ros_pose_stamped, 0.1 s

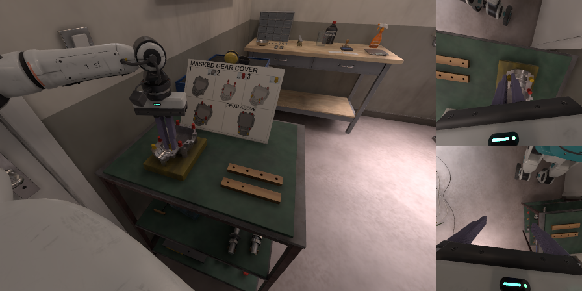R 401 -263 1172, 0 0 -100, 0 100 0, 128. L 403 407 1000, 0 0 -100, -53 85 0, 10. Base. Head 34 41. Camera 140 47 1358, 63 43 -65, 56 -83 0
right_pose: {position: {x: 0.4005, y: -0.2634, z: 1.1719}, orientation: {x: 0.000, y: -1.000, z: -0.001, w: 0.000}}
right_gripper: {position: 0.1280}
left_pose: {position: {x: 0.4025, y: 0.4067, z: 1.0005}, orientation: {x: 0.277, y: -0.961, z: 0.000, w: 0.001}}
left_gripper: {position: 0.0104}
base: {forward: 0.0000, left: 0.0000, turn_left: 0.000}
head: {pan: 0.596, tilt: 0.711}

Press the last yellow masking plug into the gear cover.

right_pose: {position: {x: 0.4006, y: -0.2634, z: 1.1718}, orientation: {x: 0.000, y: -1.000, z: -0.001, w: 0.000}}
left_pose: {position: {x: 0.4034, y: 0.4072, z: 0.9925}, orientation: {x: 0.277, y: -0.961, z: 0.001, w: 0.001}}
left_gripper: {position: 0.0004}
